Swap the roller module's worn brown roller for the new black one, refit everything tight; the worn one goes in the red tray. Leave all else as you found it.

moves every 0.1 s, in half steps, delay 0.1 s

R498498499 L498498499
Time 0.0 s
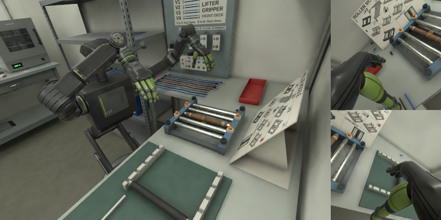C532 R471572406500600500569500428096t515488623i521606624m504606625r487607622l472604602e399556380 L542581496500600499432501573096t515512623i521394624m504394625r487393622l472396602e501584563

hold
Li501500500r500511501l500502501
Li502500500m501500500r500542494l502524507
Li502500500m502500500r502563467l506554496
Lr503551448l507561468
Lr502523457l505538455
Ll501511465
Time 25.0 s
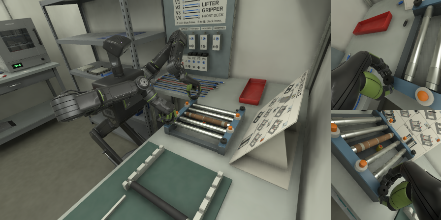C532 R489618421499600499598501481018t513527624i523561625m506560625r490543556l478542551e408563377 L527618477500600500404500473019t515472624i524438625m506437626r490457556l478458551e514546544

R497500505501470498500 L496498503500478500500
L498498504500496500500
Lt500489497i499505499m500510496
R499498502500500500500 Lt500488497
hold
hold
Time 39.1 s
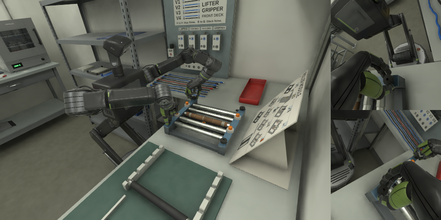C532 R488617422500600499506501600019t516528624i524562626m506561625r490540560l479540554e418563381 L527618477500600501599500489019t514471624i524437625m506437625r490460559l479461553e529573540

R500498500500390500500l500501498e590512548 L499498502500414500500t503485496i499507498m500508497r500499498
R500498500500388500500 L497498501500414500500r500499498l500499499
R500498500499388502500i498490497r499501499l500501499 L499498502498416499500l500499499e479500575
R500498500499390502500t499512497e556492557 L499498502498416499500r500499499
R500498500498390499500e537458567 L497498501500416500500
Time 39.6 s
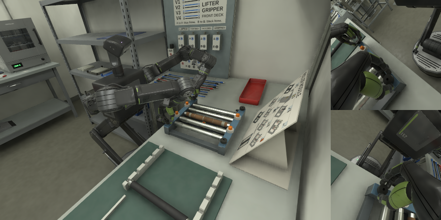C532 R488617421500600501417500556018t516529624i524562626m506561625r490541557l478541551e440567392 L527618477500600500578500563018t515471624i524437625m506438625r490458556l478459551e526573560

R500498500498390499500r500501499e521442568 L497498501500416500500
R500498500498390499500e508452549 L497498501500414500500
R503498499498390499500e497460532 L497498501501414498500e476496542
R502496501498390499500e483454527 L497498501501416498500
R502498501500392500500e472456515 L497498501499418497500
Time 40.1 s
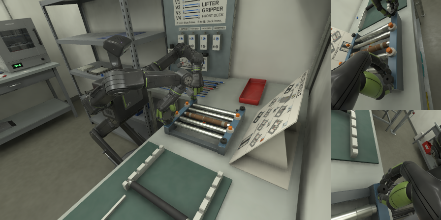C532 R488618421500600501409500458018t515529624i524562626m506562625r490542556l478541551e444556405 L527618477499600500509500600018t515471624i524437625m506438625r490458556l478459551e518571574

R500498500501392498500 L497498501501420498500e485470503
R502498501501392498500 L497498501501420498500e501484485
R502498501501394498500 L498498499501418498500e513490471
R501498503501392498500 L498498499501416498500
R501498503501390498500 L498498499503416499500
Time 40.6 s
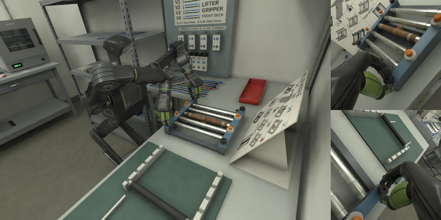C532 R488618421499600500486500401018t514529624i524562626m506562625r490543556l478541551e435549402 L527618477500600499438500578018t515470624i524436625m506438625r490458556l478459551e517566573

R500498504501388498500 L498498499503414499500
R500500504503388499500 L498498499503414499500
R498500504503388499500t503512497i498490497m500492497r500501500 L498498499503414499500e490442409
R498500504503390499500 L498496499503416499500
R497500505501394498500 L497496501504420497500
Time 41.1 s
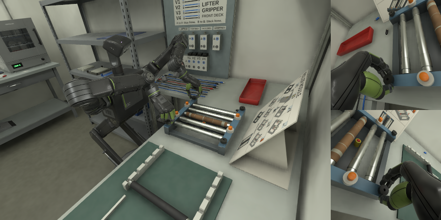C532 R489617421499600500578501438018t513528624i524561626m506562625r490543556l478541551e415557383 L527618477499600499400499510018t515470624i524437625m506438625r490458556l478459551e516552554

R497500505501402498500 L500498500501424498500
R498500504501432498500 L500496500501448498500e490482447
R498500504501470498500 L499496502503478499500
Rt503514496m500495498
hold
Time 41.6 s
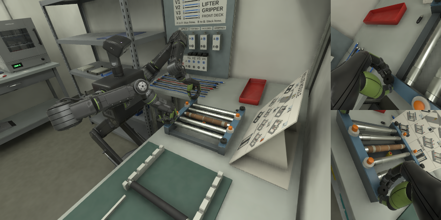C532 R489617421500600500600500503018t515528624i524561626m506561625r490543556l478541551e403569374 L527618477500600500409500458018t514470624i524437625m506438625r490458556l478459551e514546538

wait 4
L502496501
hold
hold
R498500504502508501500t502509498i499494498m500497499 L499496502498506499500t503490498i499504499m500505498
R498500504501520503500t500502500i500499500m500499500e507482508 L499496502498516499500t501498500i500501500m500501500
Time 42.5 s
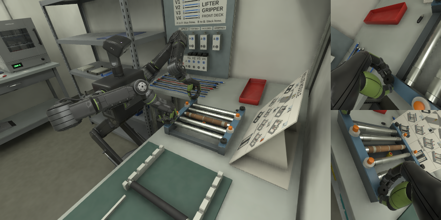C532 R489617421501600500600499503018t515528624i524561626m506561625r490543556l478541551e403570373 L527618477500600501409500458018t514471624i524437625m506438625r490458556l478459551e514546538

R498500504499550502500t500499500i500502500m500502500 L499496502500540500500t500502500i500499500m500498500
R498500504499580502500t501497500i500504500m500504500 L499498502500562500500t499503500i500497500m500496500
R498500504497598501500t501494500i500509500m500507500r500499501l500500501 L499498502499574502500t499506500i500493500m500492500r500500501l500500501
R499498502497606501500t501493500i499510500m500508500r500498503l500500503e576436563 L499498502499580502500i500493500m500492500r500500503l500501503e509536582
R500496500498610499500t501498500i499506500r500497504l500499503 L499500502500582500500t500503500i500496500m500495500r500501504
